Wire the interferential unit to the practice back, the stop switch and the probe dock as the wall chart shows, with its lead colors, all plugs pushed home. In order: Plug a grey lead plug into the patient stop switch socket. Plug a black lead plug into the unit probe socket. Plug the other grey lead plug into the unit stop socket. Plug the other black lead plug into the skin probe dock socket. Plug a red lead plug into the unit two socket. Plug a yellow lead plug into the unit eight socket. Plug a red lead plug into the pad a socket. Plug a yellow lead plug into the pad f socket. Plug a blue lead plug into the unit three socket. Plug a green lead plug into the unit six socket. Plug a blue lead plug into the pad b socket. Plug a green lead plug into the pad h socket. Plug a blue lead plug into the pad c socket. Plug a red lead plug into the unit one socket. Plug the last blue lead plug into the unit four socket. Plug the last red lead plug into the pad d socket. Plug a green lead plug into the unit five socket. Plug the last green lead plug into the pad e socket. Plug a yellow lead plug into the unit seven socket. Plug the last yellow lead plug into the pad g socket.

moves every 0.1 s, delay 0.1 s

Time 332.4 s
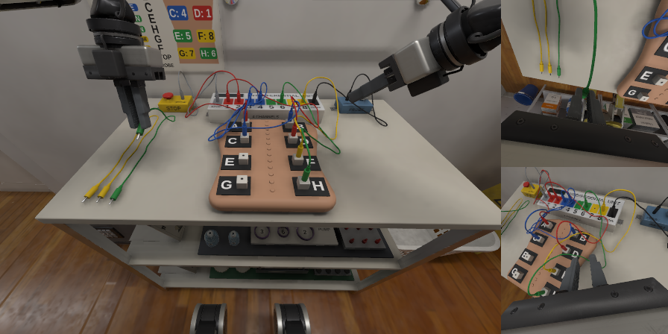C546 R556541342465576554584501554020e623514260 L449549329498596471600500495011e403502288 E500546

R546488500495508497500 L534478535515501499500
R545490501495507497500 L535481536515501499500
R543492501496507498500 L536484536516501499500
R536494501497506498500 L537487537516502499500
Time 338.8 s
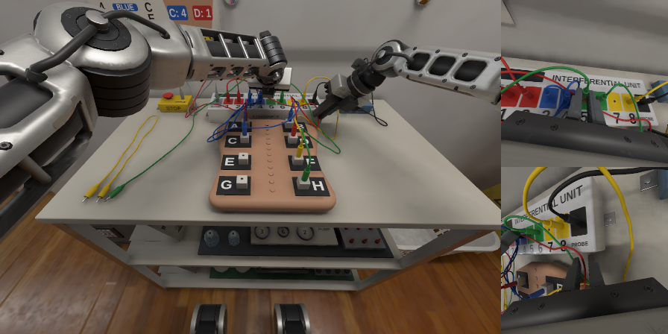C546 R553576381456583535590542513015e599524293 L516563398512564576599500485011e461516304 E500546

hold
R500500500
R500500500500500500485
hold
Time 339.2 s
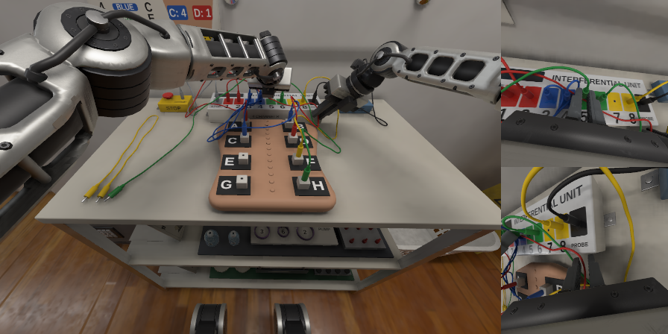C546 R552576382456582536590542513010e599523294 L516563398512564576599500485011e461516304 E500546

hold
hold
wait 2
R500500499
R500497495
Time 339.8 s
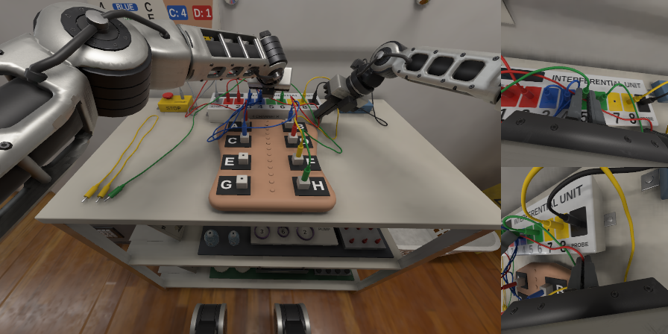C546 R552576381456582536590542513003e599523294 L516563398512564576599500485011e461516304 E500546

R499494490
R497492485
R495491481
R495491479
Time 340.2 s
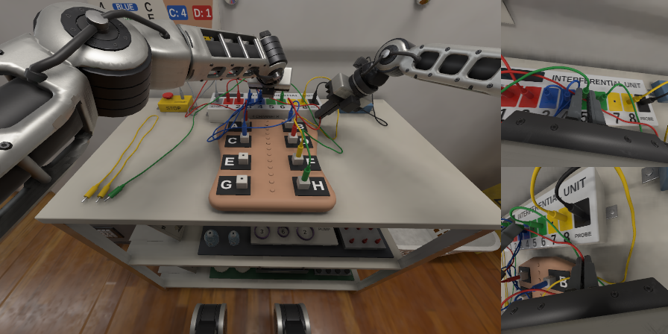C546 R552574376456582536590542513003e602521291 L516563398512564576599500485011e461516304 E500546

R495493479
R495495483
R496497488
R498499493
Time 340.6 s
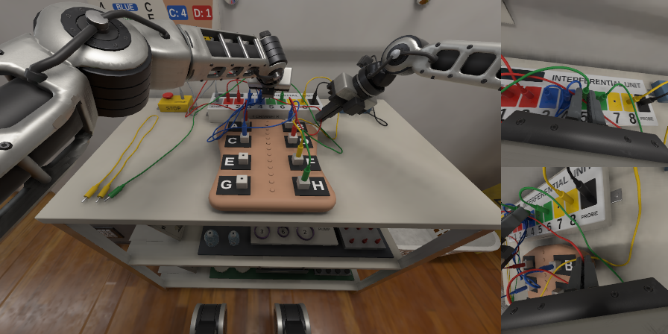C546 R549571368456582536590542513003e608519286 L516563398512564576599500485011e461516304 E500546

hold
hold
hold
L503502500
L505504499
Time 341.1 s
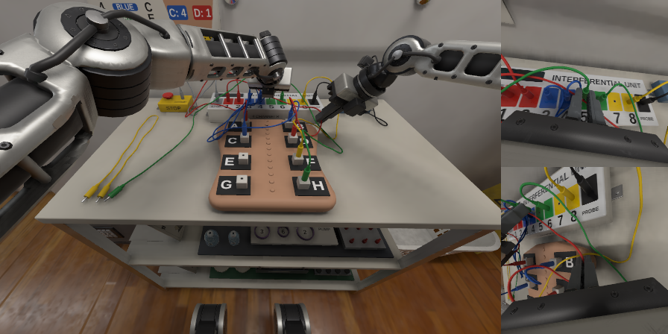C546 R549571367456582536590542513003e608518285 L516563398512564576599500485011e461516304 E500546

L504505499
L501505500
L500506500
L500506500
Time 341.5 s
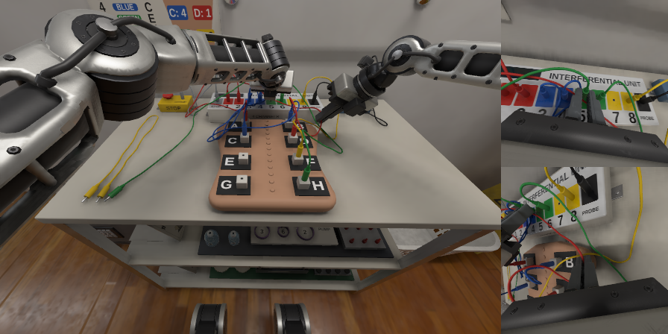C546 R549571367456582536590542513003e608518285 L517565398511564576599500485011e462518304 E500546

L500505500
hold
hold
hold
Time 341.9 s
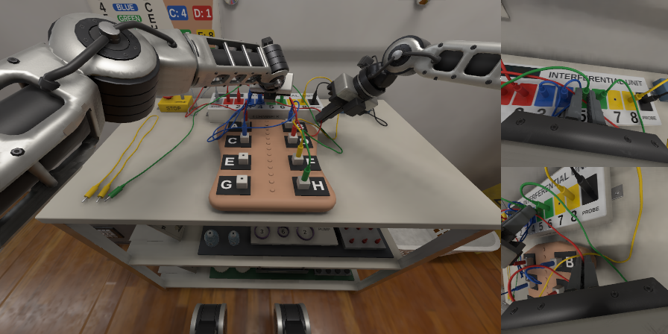C546 R549571367456582536590542513003e608518285 L517566398512563577599501485011e462518305 E500546

hold
L500508500
L500512499
L500514499
L500516498
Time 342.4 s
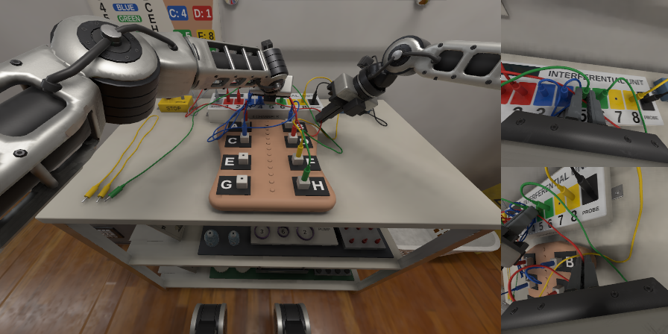C546 R549571367456582536590542513003e608518285 L517568398512562577599500485011e462519305 E500546

R500501501 L500515498
hold
L500508499
L500503500
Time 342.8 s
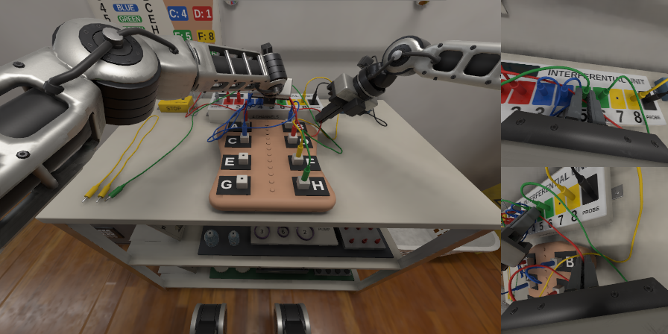C546 R549571367456582536590542513003e608518285 L517569398512562578599500485011e462519305 E500546

L500500500
L500499500
L500498500
hold
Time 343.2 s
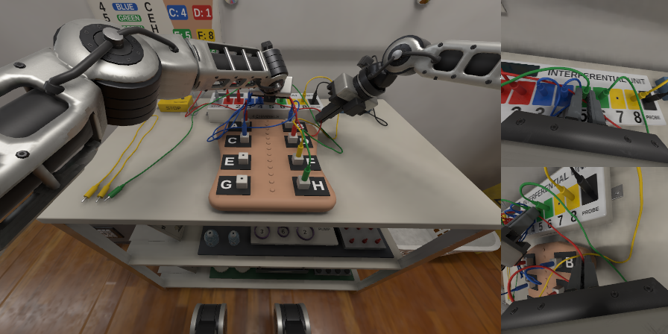C546 R549571367456582536590542513003e608518285 L517568398512564576599500485011e462519305 E500546

hold
R500500500500500500518 L500498500500500500514
L500498500500500500510
hold
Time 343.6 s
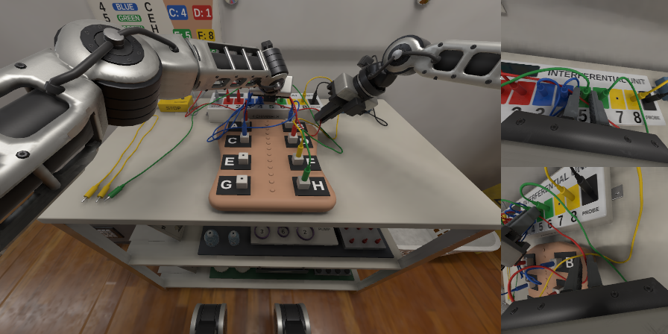C546 R549571367456582536590542513021e608518285 L517568398512564576599500485025e462519305 E500546

R500500500
L500501500
hold
L500501500500500500506
hold
R503495498 L498495496
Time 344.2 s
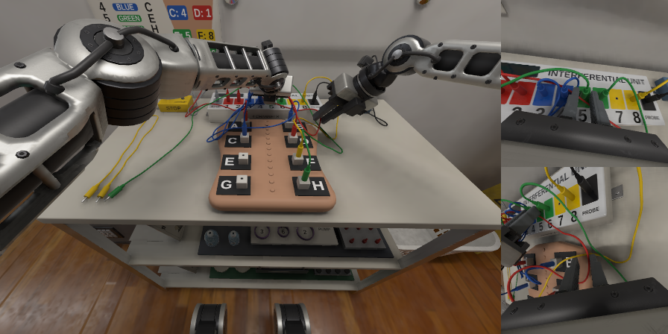C546 R549571367456582536590542513021e608518285 L517568398512564576599500485021e462519305 E500546

R508487494 L495484491
R513478490 L490477485496501501500
R519471487 L484476479489502502500
R524469485 L479478475483503503500
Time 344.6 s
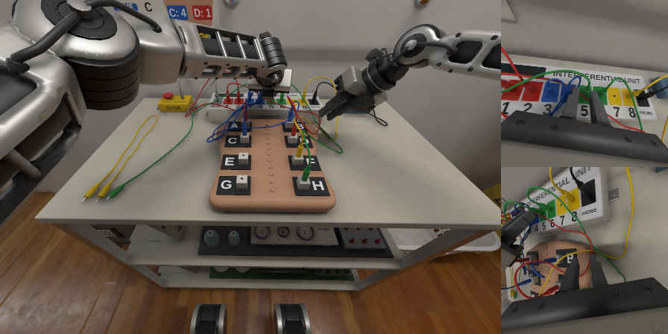C546 R552565365456582536590542513021e611517282 L515562394512565575599501484021e457513304 E500546

R527468484 L474481471482503503500
R529470484 L469484468482503503500
R531471485 L464486465482503503500
R533473485 L462488464482503504500
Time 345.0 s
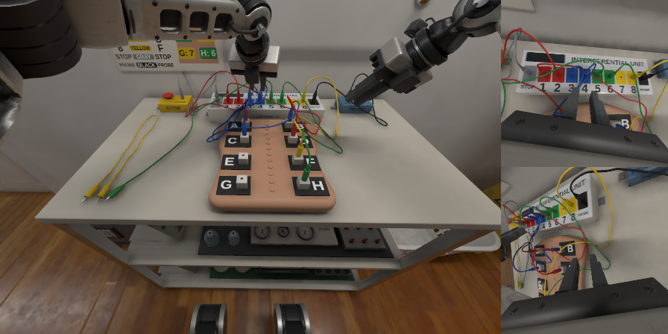C546 R564551358456582536590542513021e617514272 L504553382511582556598501480021e444504303 E500546

R534474485 L461490464482503504500
R534477486 L460493463483503504500
R533480487e506497486 L459496463484503504500
R529483489 L459498464484503504500
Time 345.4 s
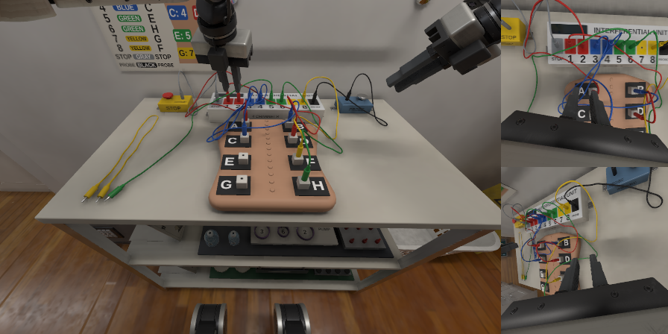C546 R579540351456582536590542513021e622514264 L486549366508594533597500475021e429499299 E500546

R521488493 L458499464484503504500
R513494496 L458502464484503504500
R505498498 L458503464484502505500
L457505464484502505500e476500487
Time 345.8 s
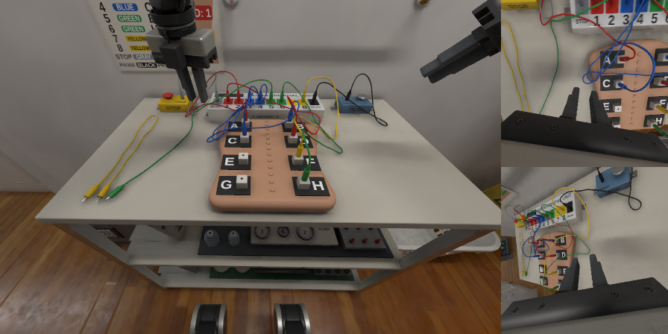C546 R589534347456582536590542513021e623514261 L468548350503599510596500471021e415498294 E500546

L457507465483503505500
L457509465483503505500
L458512466483503506500
L460515467482503507500
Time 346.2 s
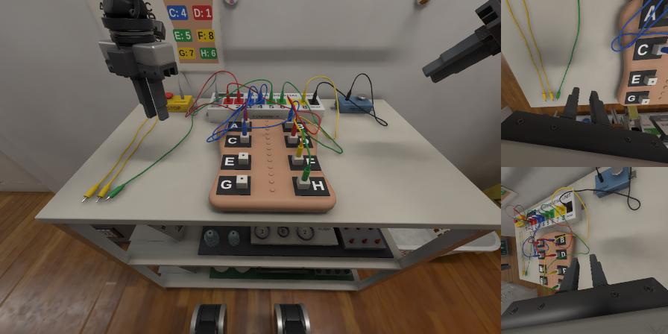C546 R589534347456582536590542513021e623514261 L449551334496599487594500467021e404500288 E500546

L463518469482503507500
L466520472483503506500
L470522476483503507500
L475524481483503507500
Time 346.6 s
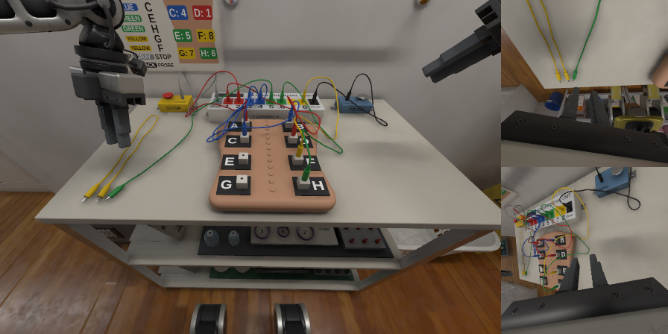C546 R589534347456582536590542513021e623514261 L433559321485591462593500463021e397505284 E500546

L481526485484503507500e505510509
L488525490487502506500e507510510
L494522495493501503500
L497516498
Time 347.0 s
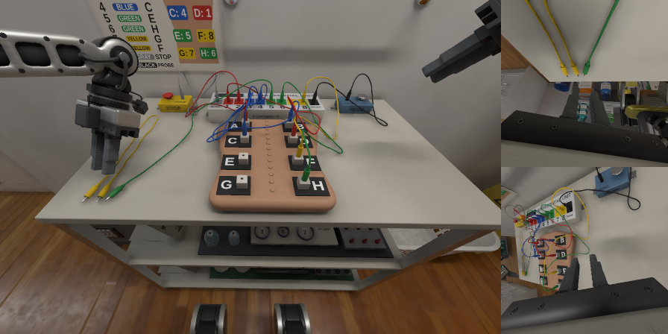C546 R589534347456582536590542513021e623514261 L424570314475578443591500459021e398510288 E500546

L499507499500500500500
hold
hold
L499507500
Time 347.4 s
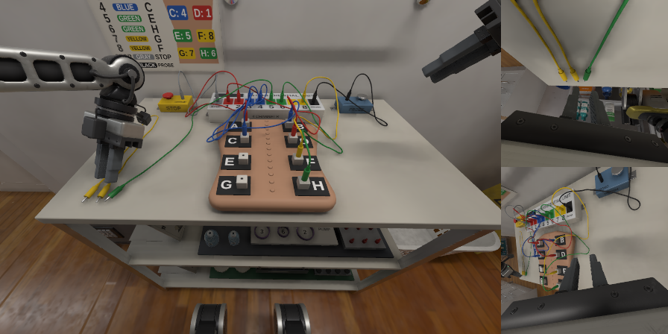C546 R589534347456582536590542513021e623514261 L423574313474577441591500459021e398512288 E500546

L499514500
L499518499500500501500
L500519500
L500516500
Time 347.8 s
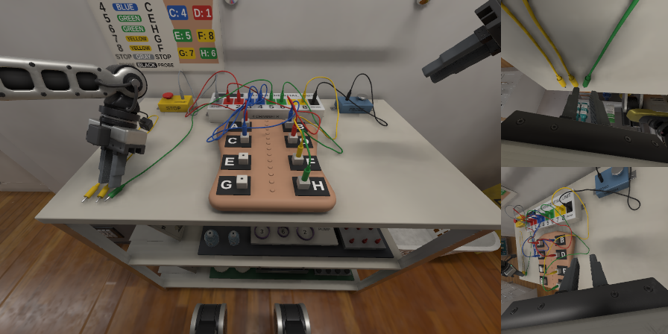C546 R589534347456582536590542513021e623514261 L423579313474577441591500459021e398515289 E500546

L500511500
L500505500
L500501500
hold
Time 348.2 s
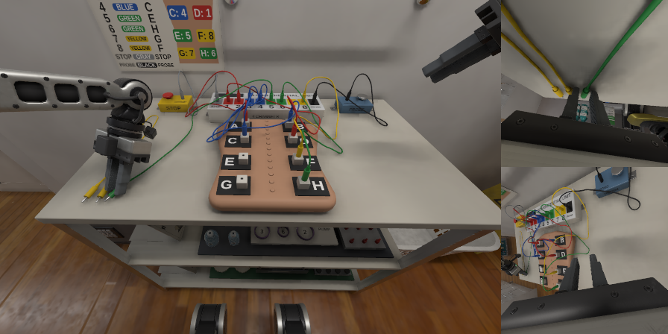C546 R589534347456582536590542513021e623514261 L423584313473577441591500459021e398517290 E500546

hold
L500500500500500500480
hold
hold
hold
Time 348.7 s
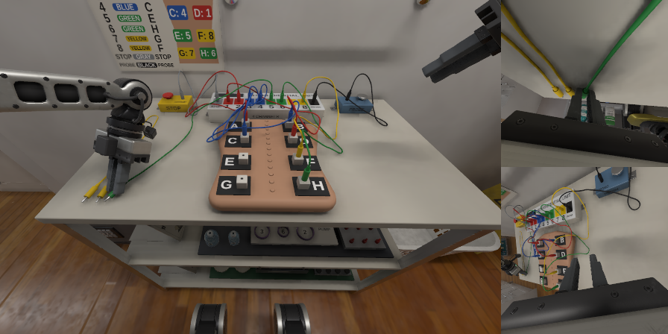C546 R589534347456582536590542513021e623514261 L423584313473577441591500459011e398517290 E500546

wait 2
L501487500
L504474501502501499500
L508466502507504496500
L512464502512506494500e490479484
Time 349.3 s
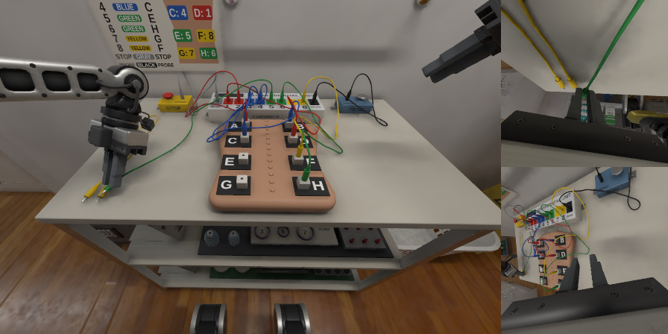C546 R589534347456582536590542513021e623514261 L424577313474579444591500458011e398515289 E500546

L516465503515506493500e491478483
L520467504515506492500
L524470505514507491500
L526472506514507491500
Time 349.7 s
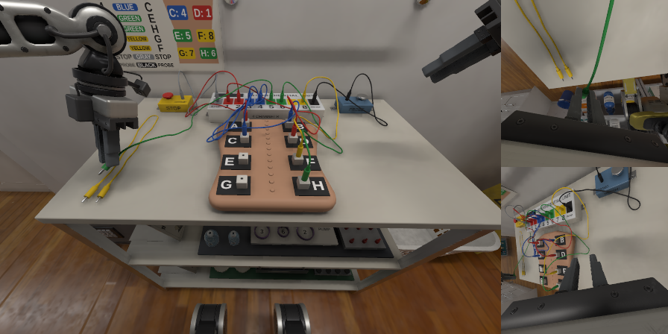C546 R589534347456582536590542513021e623514261 L432561315479592466586501449011e394506282 E500546

L529475507513507490500
L531477507513507490500
L533480507514507490500
L534483507514507489500e503491497
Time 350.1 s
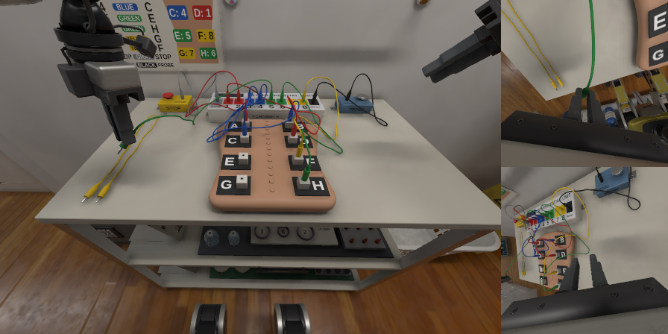C546 R589534347456582536590542513021e623514261 L445550318490599488580501439011e394501280 E500546

L535485508513507488500
L535487509512507488500
L535491509512507488500
L535494508512507488500
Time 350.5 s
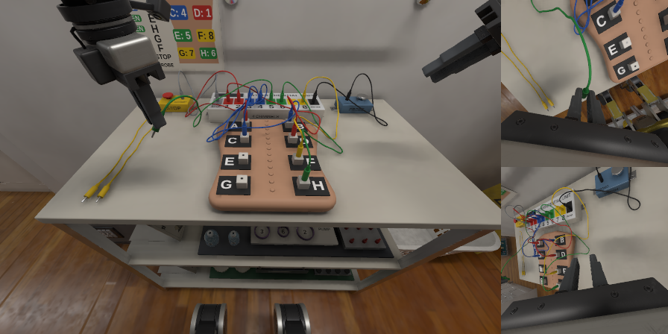C546 R589534347456582536590542513021e623514261 L461544321508599508573500431011e396498279 E500546

L534496507512507488500
L533498508512506487500
L532501508511506486500e498505502
L530503507511507486500
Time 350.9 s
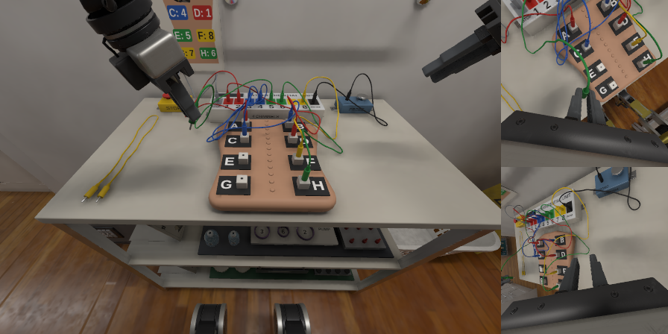C546 R589534347456582536590542513021e623514261 L476543325528593524565500424011e396500281 E500546

L527507506511507486500
L525509506510507486500
L522512505509507486500
L518514505509507486500
